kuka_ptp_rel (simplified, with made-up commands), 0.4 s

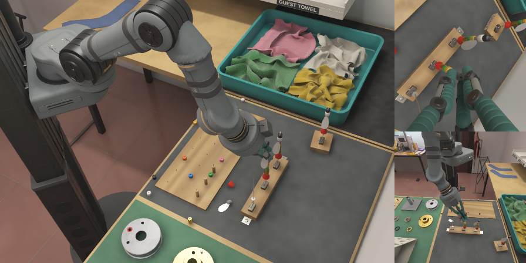R joints 61 -14 49 114 -89 -32 112, 512 -343 977, 48 15 -86, 65 61 47, 12. Torso joints 904. Base. Camera 185 -996 1908, 14 64 -75, 95 -31 -9

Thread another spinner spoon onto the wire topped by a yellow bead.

PTP_REL {A1 -3.48, A2 0.40, A3 1.13, A4 -1.67, A5 -8.03, A6 6.93, A7 6.10}
GRIP(0.3)
